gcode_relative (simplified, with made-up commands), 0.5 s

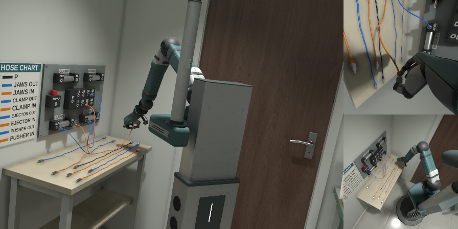R 636 41 123, 49 -51 -71, 53 82 -22, 0, tips 18 33 106, 18 58 108, 6 37 72. Base. Camera -1212 879 602, 85 -50 -18, -48 -86 15

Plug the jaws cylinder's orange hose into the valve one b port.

G91 G1 X-63.9 Y57.4 Z47.5 A-8.9 B5.4 C17.7 S0.0
